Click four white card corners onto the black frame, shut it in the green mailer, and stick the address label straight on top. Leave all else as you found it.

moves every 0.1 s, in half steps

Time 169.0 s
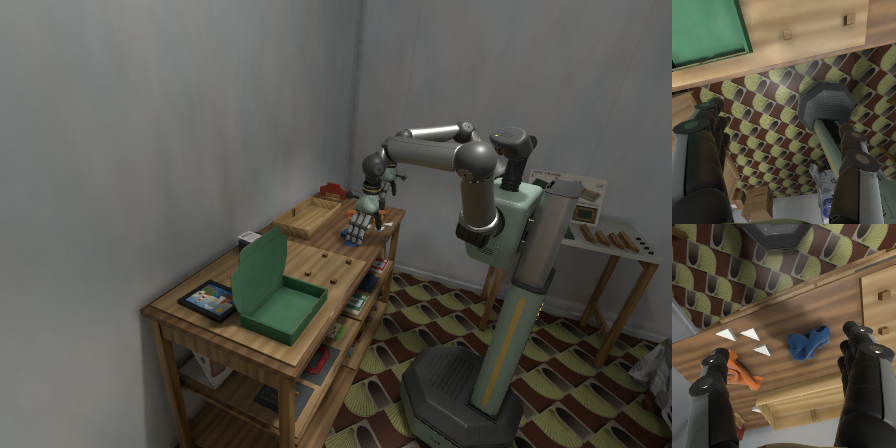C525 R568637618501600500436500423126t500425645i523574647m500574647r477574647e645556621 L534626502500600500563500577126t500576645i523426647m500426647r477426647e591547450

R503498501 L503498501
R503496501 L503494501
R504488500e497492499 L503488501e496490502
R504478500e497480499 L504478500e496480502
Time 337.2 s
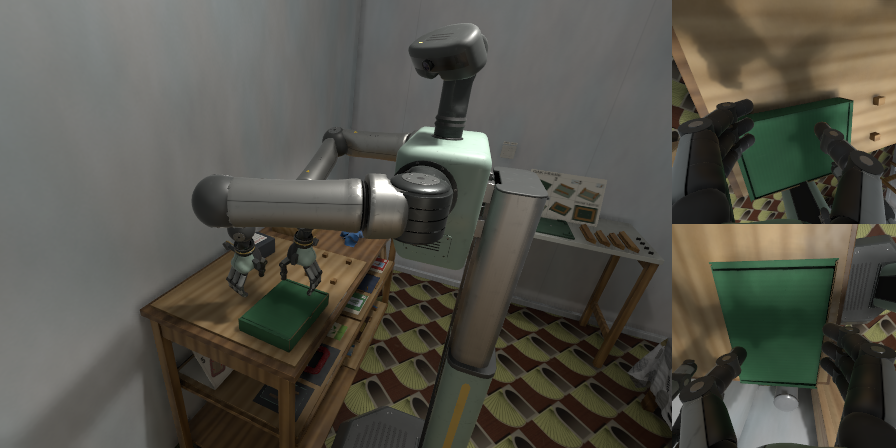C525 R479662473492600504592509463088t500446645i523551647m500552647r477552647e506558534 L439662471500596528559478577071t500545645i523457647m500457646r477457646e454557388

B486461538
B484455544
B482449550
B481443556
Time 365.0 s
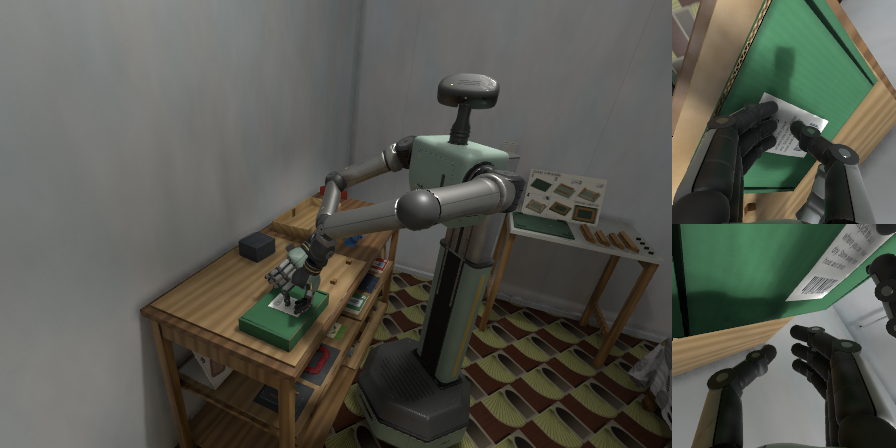C525 R455672492428552454526459413018t500481645i523517647m500517647r477517647e507616605 L475678465462593498408462494014t500516645i523484647m500484647r477484647e554573429

R507460594t500489500i500511500m500511500r500511500 L480510522
R507460598t500488500i500512500m500512500r500512500 L467510527i500496501r500490503
R505462597t500490500i500509500m500509500r500509500e520456589 L460512526i500499501
R503464591i500506500r500506500 L454512525m500496501r500494502
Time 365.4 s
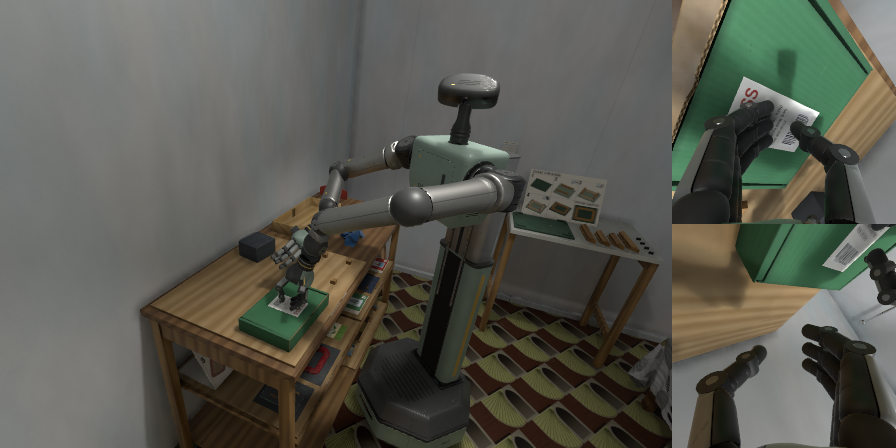C525 R457663512428552454526459413043t500469645i523530647m500530647r477530647e511609625 L469678470463593498407463494019t500516645i523480648m500480648r477480648e550574435

R504464584 L455514522i500502500m500498501r500495502
R507470571 L457514521i500502499m500499500r500496502
R504476554 L463512520i500503499m500500501r500497502
R502488529 L470512516i500503499m500501500r500498502
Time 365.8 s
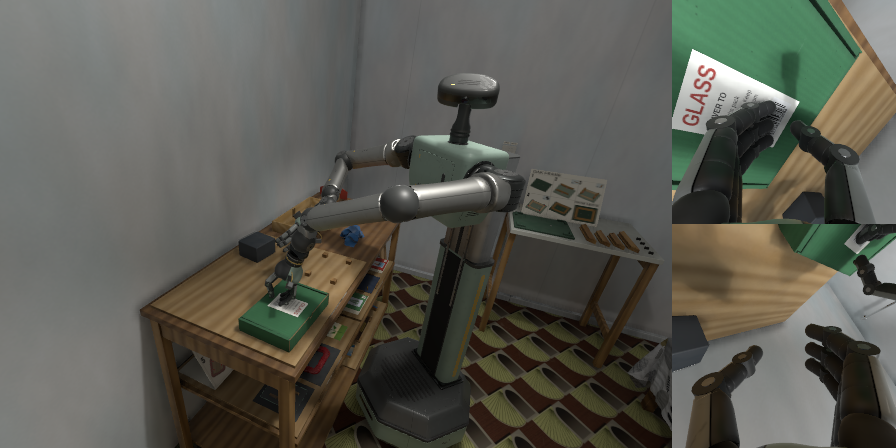C525 R457657528428552454526459413049t500466645i523533647m500533647r477533647e517601640 L460678474463593499407463494018t500516645i523482648m500481648r477481648e545577445

L477510512i500503499m500501500
L485496506m500501500r500498501
L494476501t500502500i500500499m500499500r500495501
L494442497t500505500i500496500m500497500r500493500
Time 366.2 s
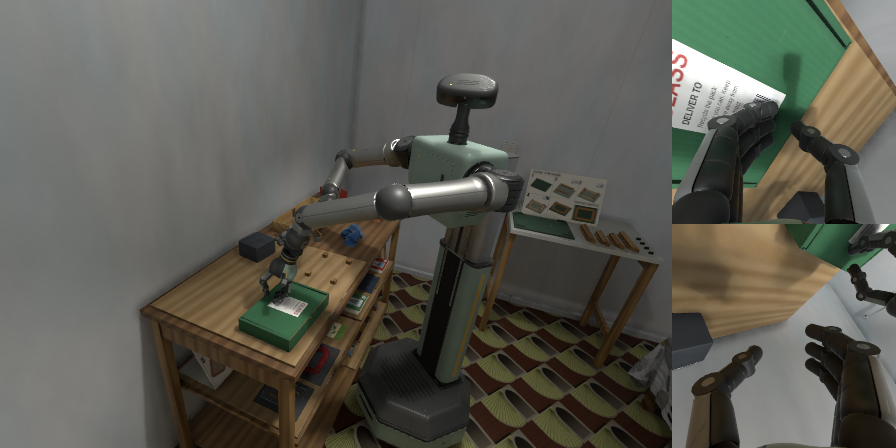C525 R457657529428552454526459413049t500466645i523533647m500533647r477533647e518600641 L455676476463593498407463494017t500517645i523485647m500482647r477480649e544577448

L495414491t500509500i500492500m500494499r500495498
L511404487t500511500i500489500m500491499r500494498e509436484
L531408481t500512500i500488500m500490500r500493499e519436467
L541416478m500492500
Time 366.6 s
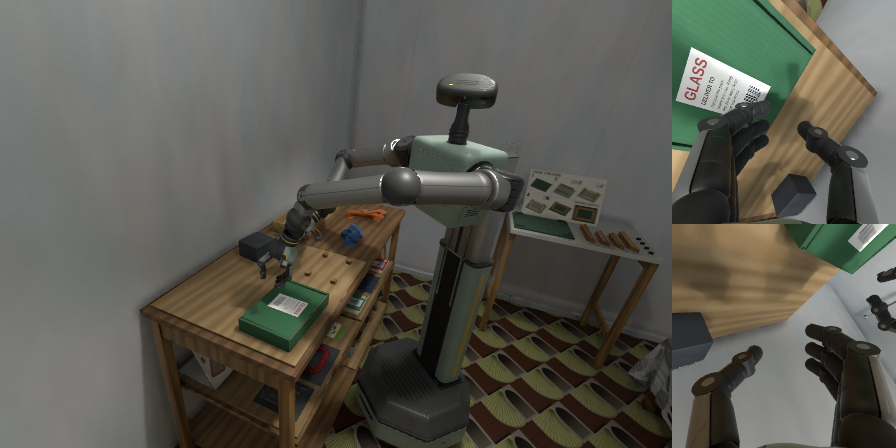C525 R457656529428552454526459413049t500466645i523533647m500533647r477533647e518600641 L456659474463593498407462494032t500525645i523476647m500476647r477475647e547563443

L543432479r500496500
L538452482
L531470486
L519484492
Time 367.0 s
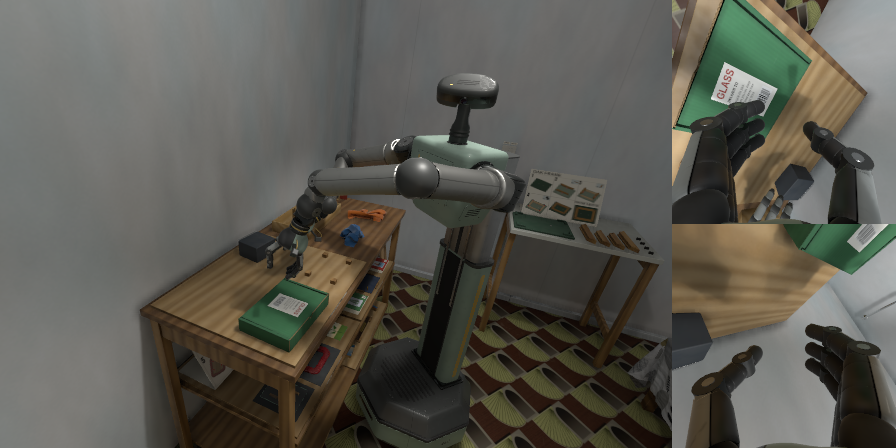C525 R457656529428552454526459413049t500466645i523533647m500533647r477533647e518600641 L465646470462593498408462494045t500532645i523469647m500470647r477470647e553556435

hold
hold
hold
hold
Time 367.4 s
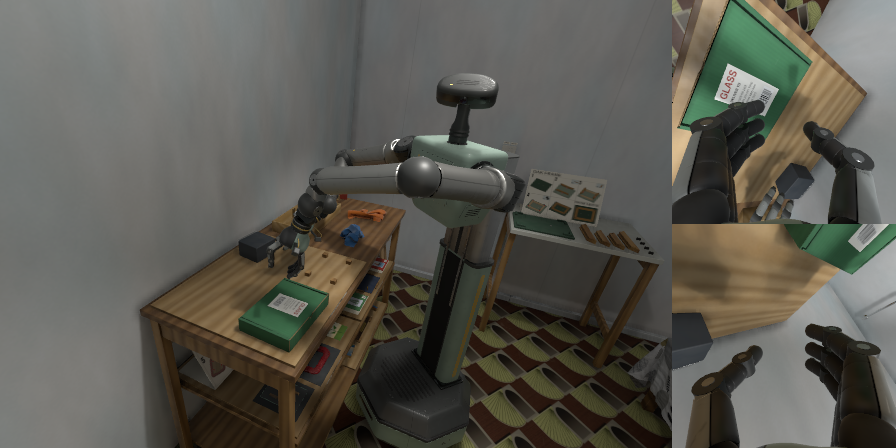C525 R457656529428552454526459413049t500466645i523533647m500533647r477533647e518600641 L465645469463593498407463494045t500532645i523469647m500470647r477470647e553555434

hold
R505496497 L505500497
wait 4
R503498501
hold
